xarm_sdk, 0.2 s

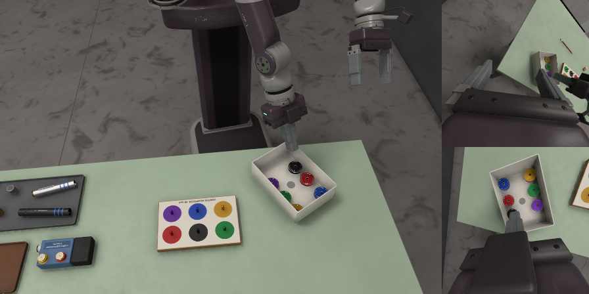R 587 48 963, 44 16 -88, 30 -96 -3, 0. L 492 276 1046, 72 -9 -69, 19 -93 32, 94. Camera 1090 -192 1669, -60 7 -79, 18 98 -5
right.set_servo_cartesian([586.8, 48.3, 963.1, -178.3, -28.0, 16.4])
right.set_gripper_position(0)
left.set_servo_cartesian([491.6, 276.4, 1046.1, 155.3, -40.7, 28.5])
left.set_gripper_position(850)

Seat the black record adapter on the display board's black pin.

right.set_servo_cartesian([588.3, 56.8, 960.2, -180.0, -25.8, 22.6])
left.set_servo_cartesian([492.3, 276.2, 1047.9, 155.3, -40.9, 28.4])
